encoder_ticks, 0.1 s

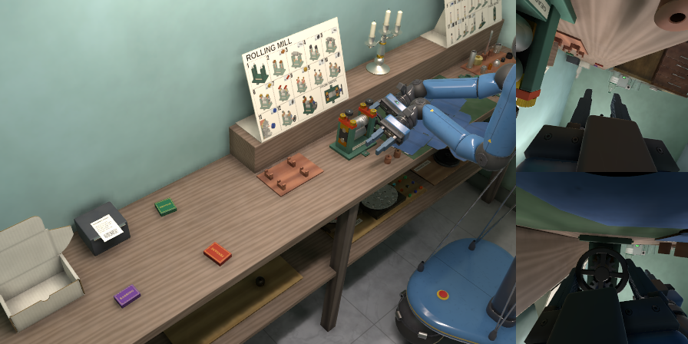R joints -25 25 47 82 -57 63, 534 197 63, 8 96 -28, -97 1 -26, 80. L joints -12 -6 97 -73 -99 -78, 403 362 112, 5 96 -29, -98 0 -17, 36. Torso joints 757. Base. Camera -396 1547 1224, 57 -48 -67, -64 -77 1
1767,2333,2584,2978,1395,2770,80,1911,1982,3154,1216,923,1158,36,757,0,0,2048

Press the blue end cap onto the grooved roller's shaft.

1760,2339,2575,2982,1403,2766,70,1911,1982,3154,1216,923,1158,36,757,0,0,2048
